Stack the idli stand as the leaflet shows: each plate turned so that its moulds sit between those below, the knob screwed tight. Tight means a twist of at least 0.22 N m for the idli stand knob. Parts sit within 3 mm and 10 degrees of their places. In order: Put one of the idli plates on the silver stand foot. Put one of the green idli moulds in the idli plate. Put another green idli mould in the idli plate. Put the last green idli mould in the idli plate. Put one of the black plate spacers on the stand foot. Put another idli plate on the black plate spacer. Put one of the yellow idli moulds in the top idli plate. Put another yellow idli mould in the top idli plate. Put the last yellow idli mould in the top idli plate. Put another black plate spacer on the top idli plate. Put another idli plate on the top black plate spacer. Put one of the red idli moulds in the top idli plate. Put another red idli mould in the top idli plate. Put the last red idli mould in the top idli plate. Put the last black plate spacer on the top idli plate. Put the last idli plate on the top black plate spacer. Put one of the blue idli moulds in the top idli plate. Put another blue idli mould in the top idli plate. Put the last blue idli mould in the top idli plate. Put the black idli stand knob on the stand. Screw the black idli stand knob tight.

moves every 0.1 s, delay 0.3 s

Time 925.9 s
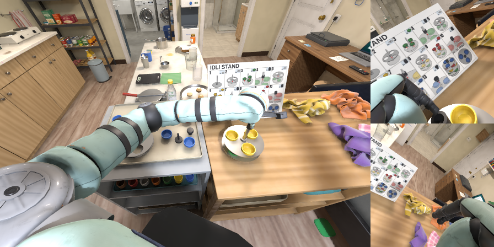C548 R615509285500600500537500593081t513490603i518589604m503589605e598492195 L558597342534594495485500401010t513477605i513448605m506462553e466573327 E522545

hold
L499499499
hold
hold
hold
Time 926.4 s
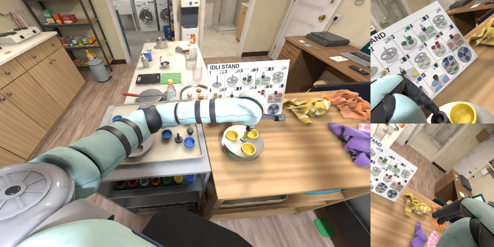C548 R616509285500600500537500593081t513490603i518589604m503589605e598492195 L558599342534594495485500401010t513477605i513448605m506462553e466574327 E522545

L498498499
L497499500
L497499500
hold
hold
L499509499
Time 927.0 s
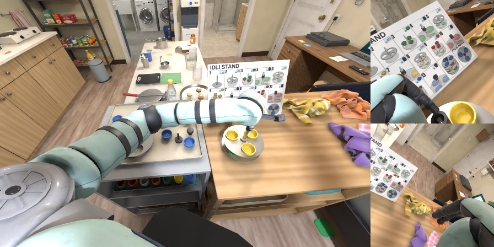C548 R616509285500600500537500593081t513490603i518589604m503589605e598492195 L557599342534594495485500401010t513477605i513448605m506462553e465574327 E522545

L499520499
L499525499
L499526499t500489497
L498522499
L498515499t500492498i501508498
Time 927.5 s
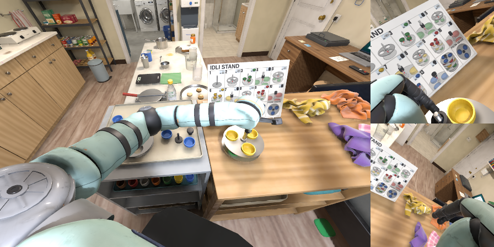C548 R616509285500600500537500593081t513490603i518589604m503589605e598492195 L557604342534594495485500401010t513477605i513448605m506462553e465577326 E522545

L499507500t500497499i500503499
L499501500t500501500i500499500
Lt500501500i500499500
Lt500502500i500498500
Lt500503500i500498500
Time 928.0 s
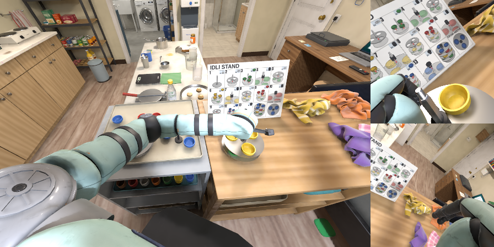C548 R615509285500600500537500593081t513490603i518589604m503589605e598492195 L557615342534594495485500401010t513477605i513447605m506462553e464582324 E522545

Lt500506500i500494500m500500501
Lt500506500i500492500m500501505
hold
Lm500500505
Lm500500505
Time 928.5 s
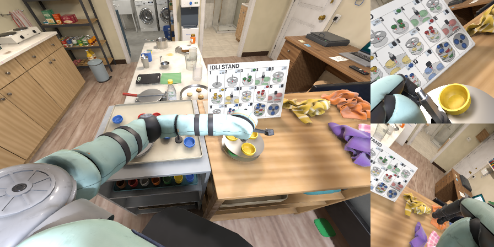C548 R616509285500600500537500593081t513490603i518589604m503589605e598492195 L557615342534594495485500401017t512482605i513442605m506462553e464582324 E522545

L497497499i500499500
L490489500m500501503
L482480502
L474477503500502500500
L466479504500505500500e468490511
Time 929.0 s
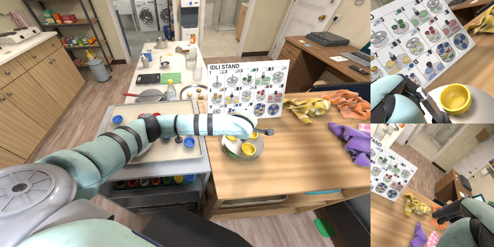C548 R616509285500600500537500593081t513490603i518589604m503589605e598492195 L557614342534594495485500401023t512485605i513437605m506463561e464582324 E522545

L456487504500510500500m500500501
L447494505500516500500
L443501505499519501500
L444505505499519501500
L445507505499519500500
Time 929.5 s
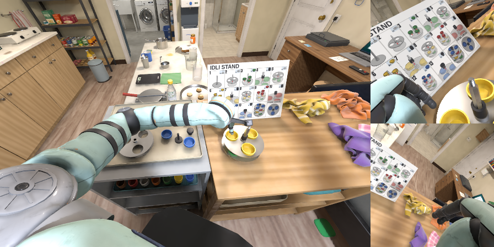C548 R615509285500600500537500593081t513490603i518589604m503589605e598492195 L539605344534594492474501404023t512486605i513436605m506464562e447578328 E522545

L445508505499519500500
L445510505500519500500
L445511505500519500500
L445511505499519500500
L445511505499519500500
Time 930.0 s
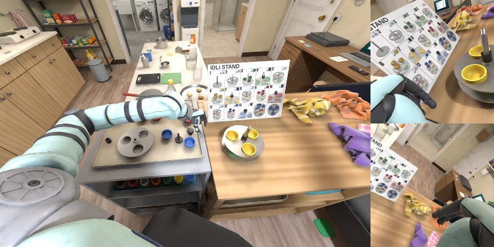C548 R616509285500600500537500593081t513490603i518589604m503589605e599492195 L509609346528594480441500419023t512486605i513436605m506464563e413574323 E522545

L445512506500519500500
L446512505500519500500
L446511505500519500500
L446512505500519500500
L446512505499519500500
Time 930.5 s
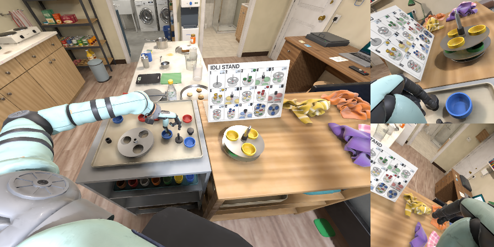C548 R616509285500600500537500593081t513490603i518589604m503589605e599492195 L479616349519594472416500445023t512486605i513436605m506464563e391565311 E522545

L446511504499519500500
L446510504500519500500
L448509504500518501500
L457507503500515501500
L468504502500511501500
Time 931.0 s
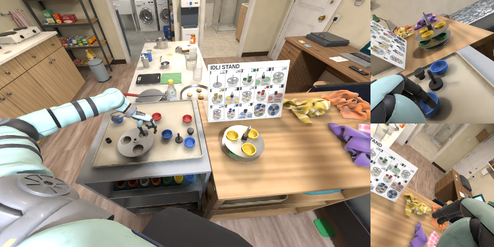C548 R616509285500600500537500593081t513490603i518589604m503589605e599492195 L449623351508594467402501478023t512486605i513436605m506464563e385565304 E522545

L482501501500506501500
hold
hold
hold
hold
